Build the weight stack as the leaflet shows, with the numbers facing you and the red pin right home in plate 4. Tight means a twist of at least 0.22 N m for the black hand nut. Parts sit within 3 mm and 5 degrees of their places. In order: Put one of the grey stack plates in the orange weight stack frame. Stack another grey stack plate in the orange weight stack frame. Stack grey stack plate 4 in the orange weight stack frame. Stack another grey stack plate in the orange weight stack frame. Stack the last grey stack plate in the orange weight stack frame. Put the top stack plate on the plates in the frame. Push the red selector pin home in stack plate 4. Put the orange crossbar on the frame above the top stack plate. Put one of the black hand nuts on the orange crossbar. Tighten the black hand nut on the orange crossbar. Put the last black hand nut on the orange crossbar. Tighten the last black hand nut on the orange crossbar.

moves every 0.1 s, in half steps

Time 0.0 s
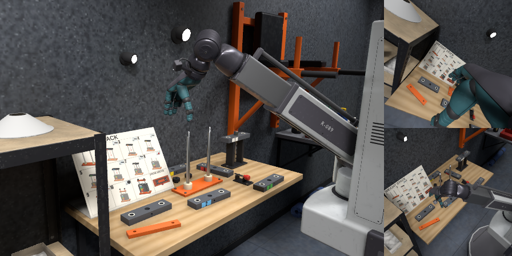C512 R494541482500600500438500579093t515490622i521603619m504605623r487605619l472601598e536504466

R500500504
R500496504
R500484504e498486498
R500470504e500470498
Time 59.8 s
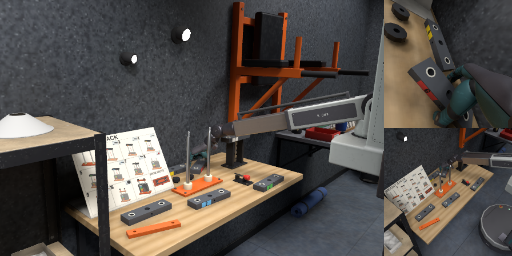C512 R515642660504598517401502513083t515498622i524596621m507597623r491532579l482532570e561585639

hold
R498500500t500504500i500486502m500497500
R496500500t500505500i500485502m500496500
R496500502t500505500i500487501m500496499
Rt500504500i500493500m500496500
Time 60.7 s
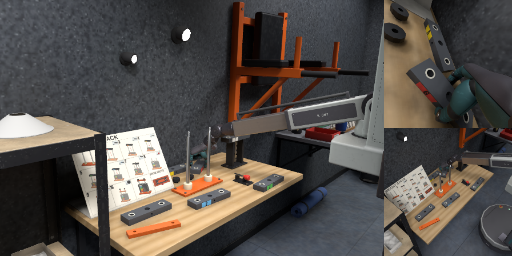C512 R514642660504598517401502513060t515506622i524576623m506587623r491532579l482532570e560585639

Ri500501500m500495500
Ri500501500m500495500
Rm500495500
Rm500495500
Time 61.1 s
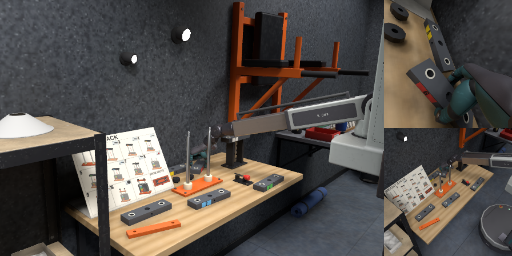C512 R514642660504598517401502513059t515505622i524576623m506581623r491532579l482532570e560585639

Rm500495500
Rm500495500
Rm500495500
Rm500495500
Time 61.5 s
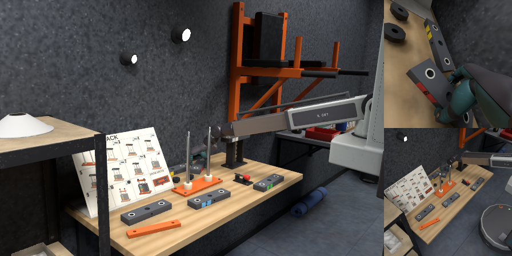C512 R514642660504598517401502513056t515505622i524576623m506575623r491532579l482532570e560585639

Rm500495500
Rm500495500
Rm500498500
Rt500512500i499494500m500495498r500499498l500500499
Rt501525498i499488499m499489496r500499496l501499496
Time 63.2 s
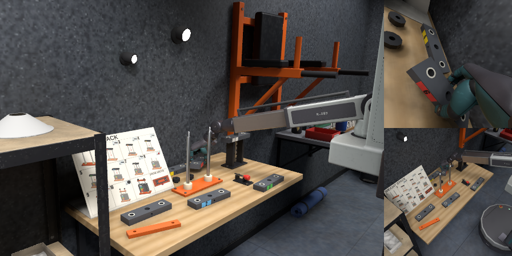C512 R514636660504599517401502513048t517510623i524575623m508571624r492529566l483531557e561579639

hold
hold
hold
hold
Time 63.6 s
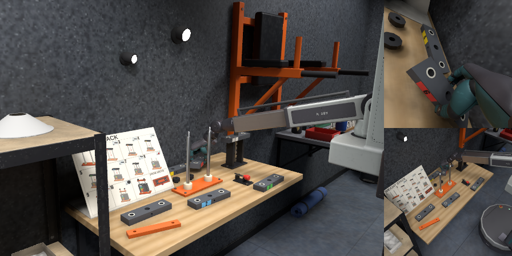C512 R514636660504599517401502513048t517510623i525575623m508572624r492529564l483531556e561579639

hold
hold
hold
R504486498
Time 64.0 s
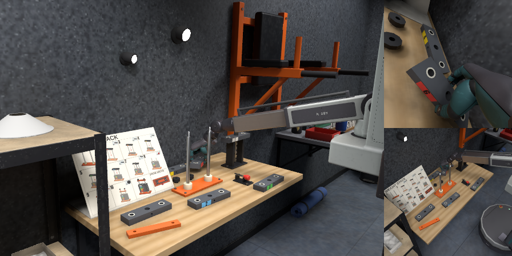C512 R514636660504599517401502513048t517510623i525575623m508572624r492529564l483531556e561579639

hold
hold
hold
R502444500
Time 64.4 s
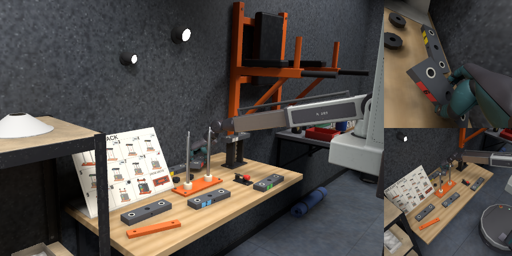C512 R514636660504599517401502513048t517510623i525575623m508572624r492529564l483531556e561579639

R502406500
R502412498
R502448498
R502474500
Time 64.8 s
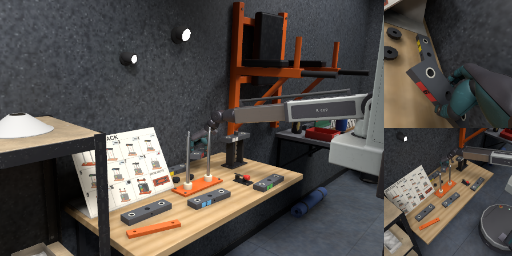C512 R514623660504599517401502513048t517510623i525575623m508572624r492529564l483531556e561568638

hold
hold
hold
hold
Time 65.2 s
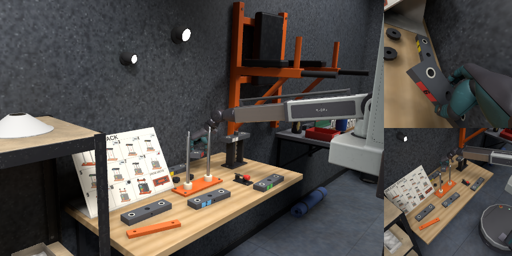C512 R514622660504599517401502513049t517510623i525575623m508572625r492529564l483531556e561567639

R502484498502502498500
R502480498502502496500
R500474496500502494500
R500470496500502492500
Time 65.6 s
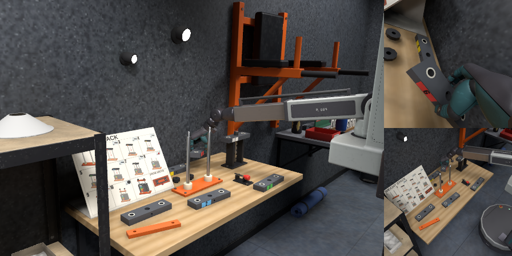C512 R514621659507598517401504515049t517510623i525575623m508572625r492529564l483531556e560565638

R500466494501502490500
R500462494501502488500
R500462494501504486500
R500464494501504488500
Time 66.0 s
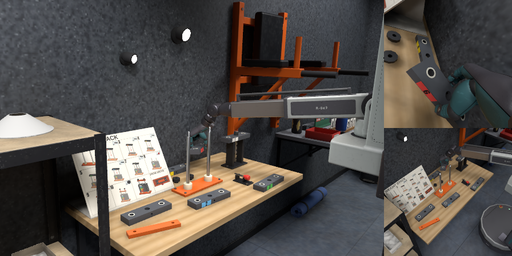C512 R514616658515597517402512517048t517510623i525575623m508572625r492529564l483531556e556559637

R500466494501502490500
R500468496501502490500
R500472496500502492500
R500476496500502494500
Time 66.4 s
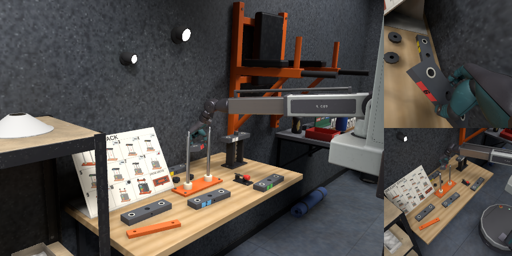C512 R513612657522596517404519518048t517510623i525575623m508572625r492529564l483531556e552555635

R502478498
R502482500502500496500
R502484500
R500486498
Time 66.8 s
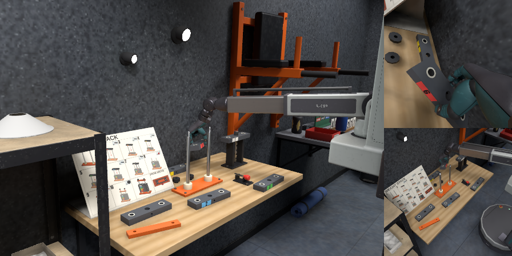C512 R514610657524595518404521519048t517510623i525575623m508572625r492529564l483531556e551554635

hold
hold
hold
R502480498
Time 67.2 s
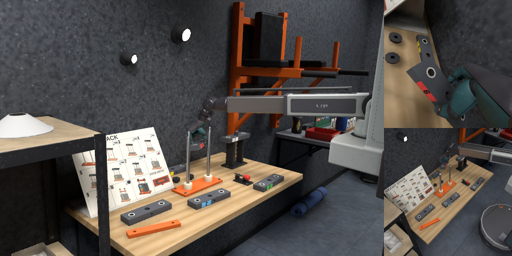C512 R513610657524595518404521519049t517510623i525575623m508572625r492529564l483531556e551553635

R502472498
R500464494500502500500
R499460490
R499456482500504500500
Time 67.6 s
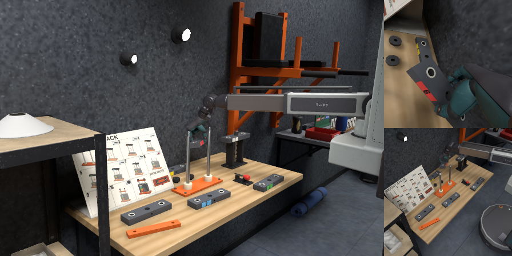C512 R513606656524595517404521520049t517510623i525575623m508572625r492529564l483531556e551550634

R499452474500506498500
R498450466500508498500
R496452462500510500500
R496454458500510500500
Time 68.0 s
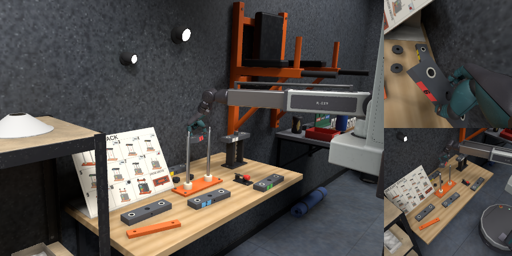C512 R512598649525596515406521525049t517510623i525575623m508572625r492529564l483531556e550543627

R496458456502510498500
R496460456502510498500
R495460454500510500500
R495460454500510500500
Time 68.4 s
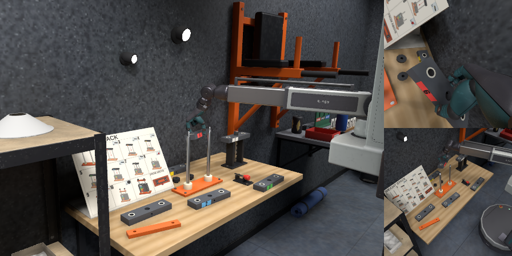C512 R511592640526595514408521533049t517510623i525575623m508572625r492529564l483531556e548537618

R497462454500510498500
R497460454500510498500
R496456456500510498500
R496454460502510500500
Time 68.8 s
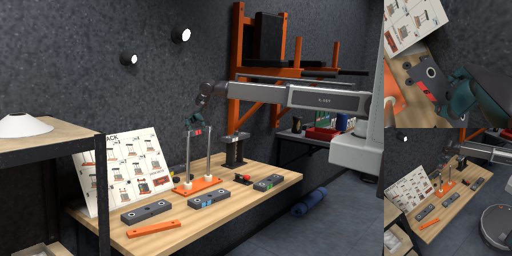C512 R510585630528595512411521540049t517510623i525575623m508572625r492529564l483531556e547532608

R498454460502510498500
R500450462500508498500
R500448464500508498500
R502450466500508498500
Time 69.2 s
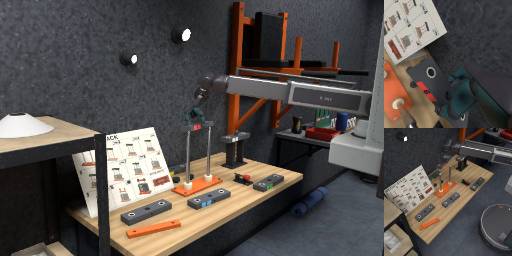C512 R510577621529595511414521546049t517510623i525575623m508572625r492529564l483531556e545525600

R502450464500506500500
R504452460500506498500
R504458458500508498500
R503466454502508498500
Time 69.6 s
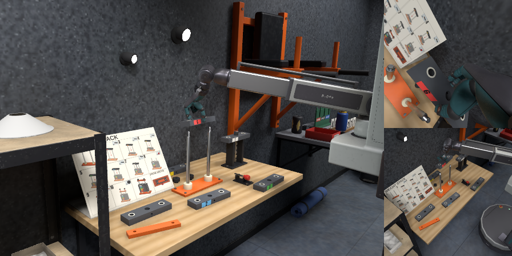C512 R510570613530595510416521551049t517510623i525575623m508572625r492529564l483531556e545519592

R505474454502508498500
R503480454500506498500
R504484458500506498500
R504488462500506500500
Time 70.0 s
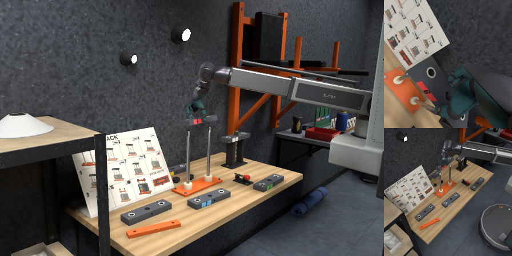C512 R511567602531595509419521555049t517510623i525575623m508572625r492529564l483531556e545517582

R504492470
R503492476500504498500
R501490482
R501490488
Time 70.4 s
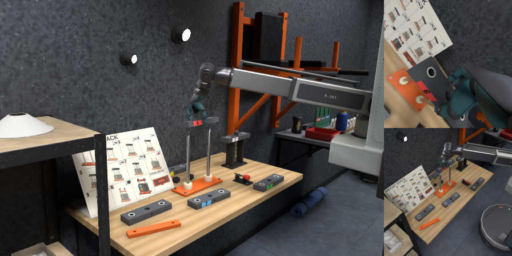C512 R511568597532595508421521558049t517510623i525575623m508572625r492529564l483531556e545517577

R502490494498500500500
hold
R500488500
hold
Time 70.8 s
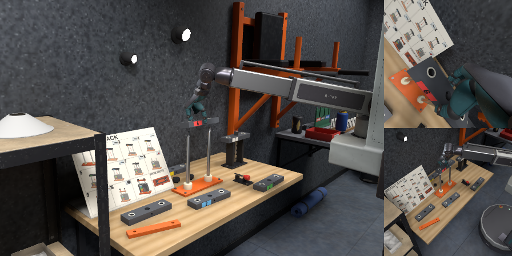C512 R512568596531595508421521558049t517510623i525575623m508572625r492529564l483531556e545517576

hold
hold
R500492502
R498496504502502500500
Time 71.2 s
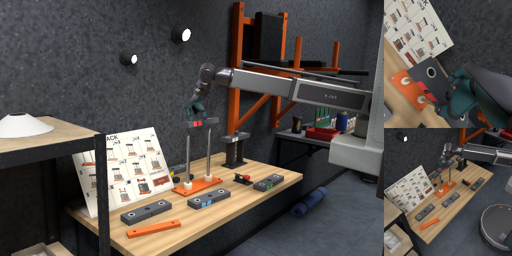C512 R512569596531595508421521558049t517510623i525575623m508572625r492529564l483531556e545518576

R498502504504502500500
R498506504506500502500
R500508502508500508500
R504506498511500511500
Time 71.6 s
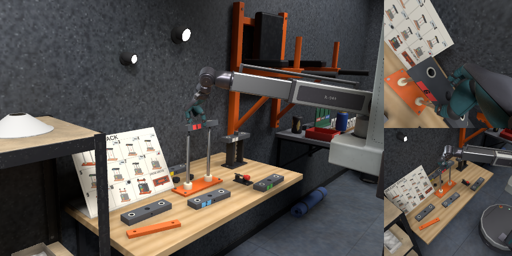C512 R511572596529595512421516559049t517510623i525575623m508572625r492529564l483531556e546522575

R506506496513500511500
R504504498511500511500
R504502498509500510500
R504498498506500506500
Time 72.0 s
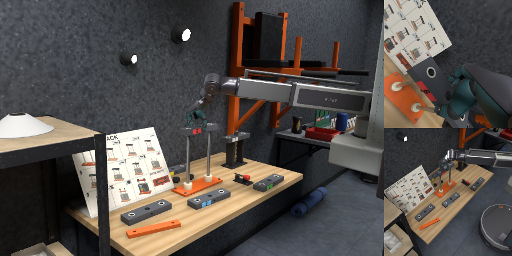C512 R511576596520596520420505560049t517510623i525575623m508572625r492529564l483531556e551527571

R502494500504500504500
R502492500
R502490500502500500500
hold
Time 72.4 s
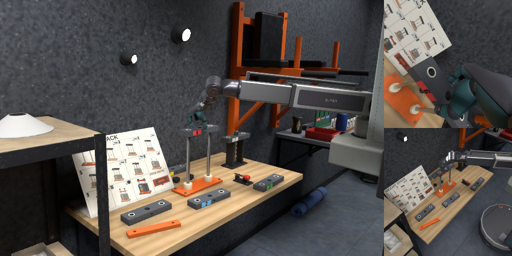C512 R512577596518596522420501560049t518510623i525575623m508572625r492529564l483531556e552529570

R502488502500500500500
hold
hold
R500488500
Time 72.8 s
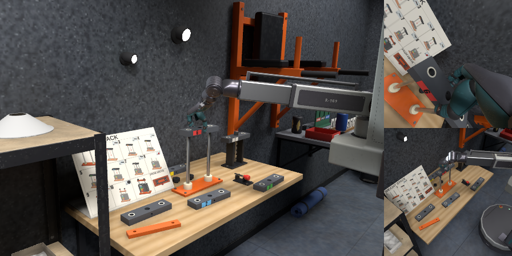C512 R512577596518596522420501560049t518510623i525575623m508572625r492529564l483531556e552529570

hold
hold
R502492500500498498500
R500498500502498498500
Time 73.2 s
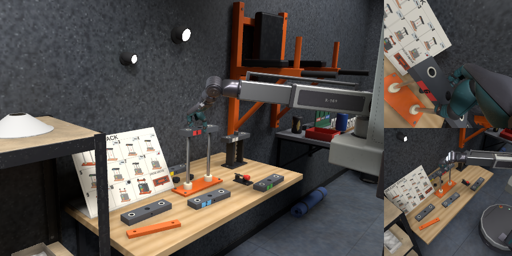C512 R512577596518596522420501560049t518510623i525575623m508572625r492529564l483531556e552529570

R500500500
R500500500
R502496500
R502494500
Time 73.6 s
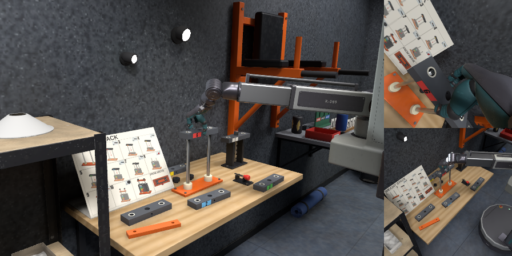C512 R511579596519595523420501559049t518510623i525575623m508572625r492529564l483531556e552531569

R500492500
hold
hold
hold
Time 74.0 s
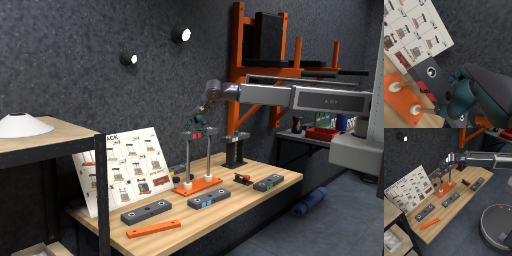C512 R511580596519595523420501559049t518510623i525575623m508572625r492529564l483531556e552532569

R502496500
R502508500
R502524500
R500538500
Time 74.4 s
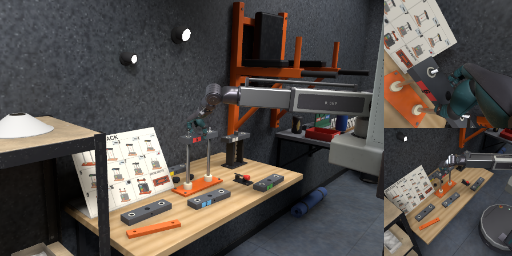C512 R512586596519595523420501559049t517510623i525575623m508572625r492529564l483531556e552536569

R500548500
R502556500
R502558500500498500500
R500558502
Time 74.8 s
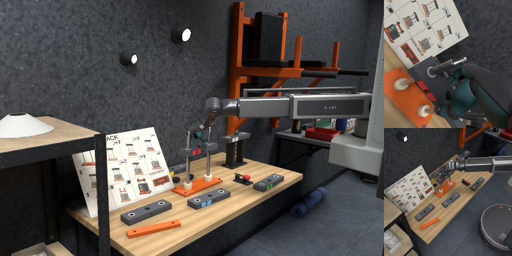C512 R511600596518595524419501559049t518510623i525575623m508572625r492529564l483531556e552548569

R500556502
R502556500
R502556500
R500556500
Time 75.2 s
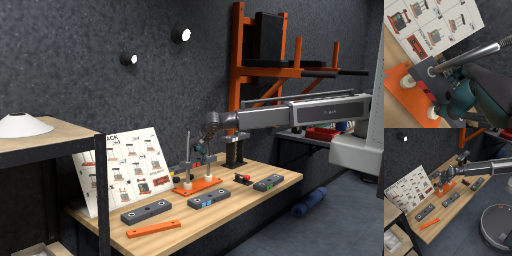C512 R512616596518595524419501559049t518510623i525575623m508572625r492529564l483531556e552561569

R500556500
R502552500
R502540500
R500526500
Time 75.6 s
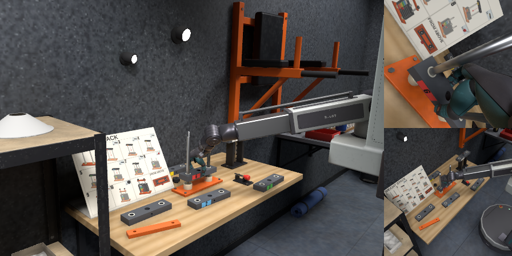C512 R511628596518595524419501559049t518510623i525575623m508572625r492529564l483531556e552572569

R500514500
R502508500
R502500500
R500498500
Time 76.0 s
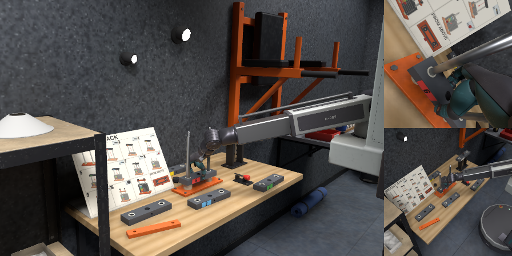C512 R512632596518595524419501559049t518510623i525575623m508572625r492529564l483531556e552576569

R500496500
R500494500
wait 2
R502502502t500518497i499489498m498489496r500500499
Rt501500500i501500500m500499500r500500501l500500501
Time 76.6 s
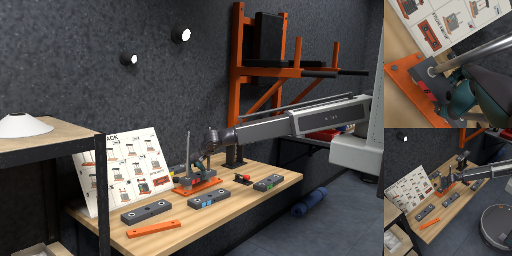C512 R511633596518595524419501559049t517510623i525576623m508572625r492529564l483531556e551577569

R504498502t500499500i500501500m500501500r499500500l500500499
R504498500r500500499l501500500
R504498500t500499500i499500500m500500499r500500499l501500500
R506498500r500500501l500500501
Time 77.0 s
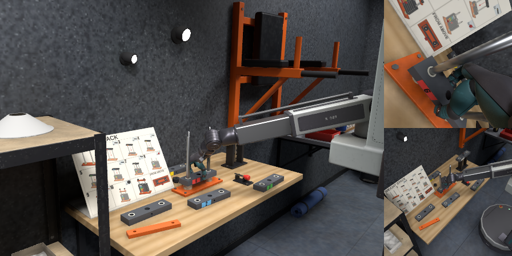C512 R512632596518595524419501559054t518508623i525579623m508575625r492529565l483531556e552577569

Rt500496499i500503499m500503499l500500502
R502498500t499497499i499506499m499508498r500501507l500499505
Rt498496499i499509499m498513497l500499508
Rt498495499i499509500m498514498r500501504l500500506
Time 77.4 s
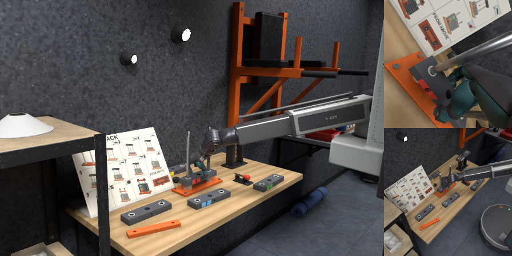C512 R512632595518595524419501559067t517504622i524587622m507586622r492529571l483530562e552577569

Rt498493500i500508500m499510500r500501503l500500506
Rt499491500i500508499m500508501r500501503l500502507
Rm500506501
R498500504t500497500r499501503
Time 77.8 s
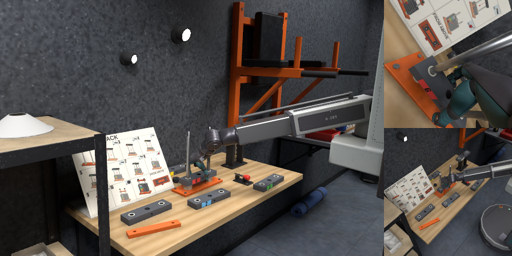C512 R512632595518595524419501559086t515495622i524596622m507596623r492531575l482532568e552577569

Rt500501500r499501503
Rt500502500l500501502
Rt500503500r500500501
hold
R502498502
R502492502
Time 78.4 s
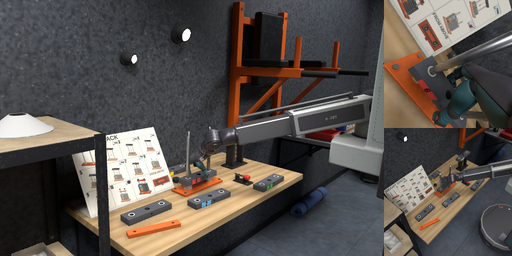C512 R512632596518595524419501559084t515498622i524596621m507597623r491532578l482533570e552577569

R504478502498496500500
R510458497498490500500
R530442490498474502500
R553434483498454502500
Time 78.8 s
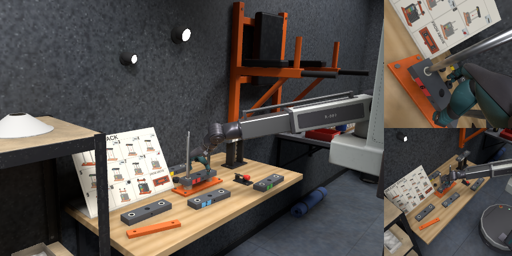C512 R515624594516596525414501550084t515498622i524596621m507597623r491532578l482533570e558569570

R565440480498440500500
R565454480498434500500
R561470485496432500500
R556484491496434500500
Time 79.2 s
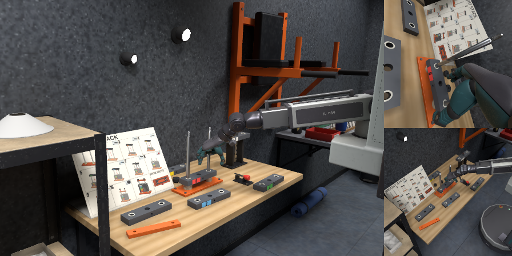C512 R528614590503596528400501505084t515498622i524596621m507597623r491532578l482533570e579560575

R554498497494432498500
R550512505494434496500
R553520517494434498500
R562526527494432498500
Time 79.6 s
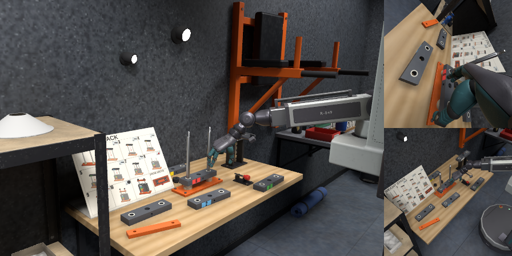C512 R540615590491597524410502457084t515498622i524596621m507597623r491532578l482533570e591561588

R574526536494434498500
R582526542494440496500
R570522536496454496500
R543520524498474496500
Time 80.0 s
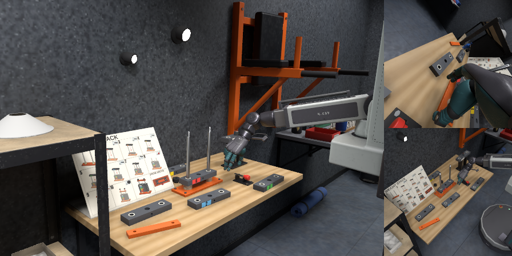C512 R555620597483597515436501423084t515498622i524596621m506597623r491532578l482533570e601565603

R519514511498490498500
R504506506498496498500
hold
hold
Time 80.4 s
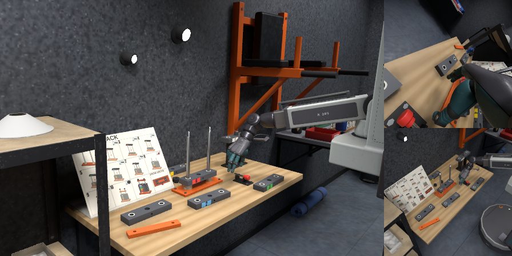C512 R557622598483598514440501420084t515498622i524596621m506597623r491532578l482533570e601566606

R502500502
hold
hold
hold
R502500502
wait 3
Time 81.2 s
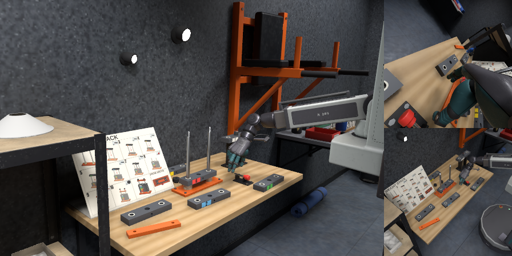C512 R558622598483598514440501420084t515498622i524596621m506597623r491532578l482533570e601566606

B500501500
B499505500
B498511500
B497517500
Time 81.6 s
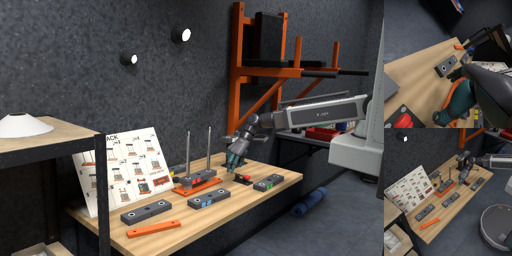C512 R556622596483598514440501420084t515498622i524596621m506597623r491532578l482533570e600566604

B496523500
B495528500
B494533500
B493538500
